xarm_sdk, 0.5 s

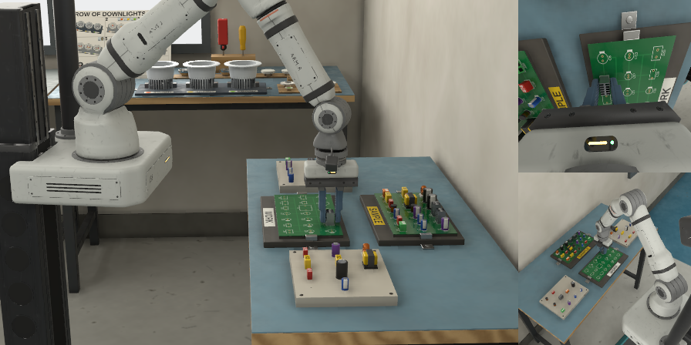R 583 -105 39, 0 -1 -100, -99 -15 0, 21. Base. Camera 671 -1866 680, -13 95 -29, 99 13 -1
arm.set_servo_cartesian([583.2, -104.8, 38.9, -179.9, -0.3, -81.2])
arm.set_gripper_position(161)
base.move(0.0, 0.0, 0.0)

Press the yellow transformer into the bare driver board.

arm.set_servo_cartesian([582.6, -104.7, 50.3, -180.0, -0.4, -81.2])
arm.set_gripper_position(168)
base.move(-0.1, 0.0, 0.0)
